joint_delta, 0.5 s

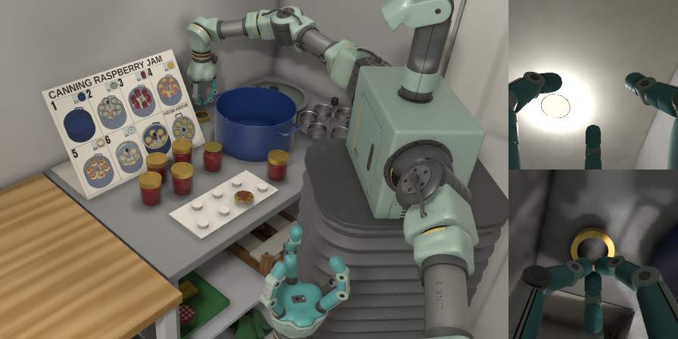R joints 97 69 -118 55 -101 89 13, 446 -655 64, -1 1 -100, -54 84 1, 4, tips 0 -10 146, 9 5 147, -9 5 146. L joints 42 77 -78 122 -2 150 -29, 301 390 394, 0 0 100, 11 -99 0, 72, tips 0 44 146, 38 -22 146, -38 -22 146. Torso joints 379. Base. Camera 441 919 926, -9 -81 -58, -100 8 6

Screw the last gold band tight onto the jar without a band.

R474499509500513472510500i500500500m500500500 L500500500500500500500501t500500500i500500500m500500500 B500500500
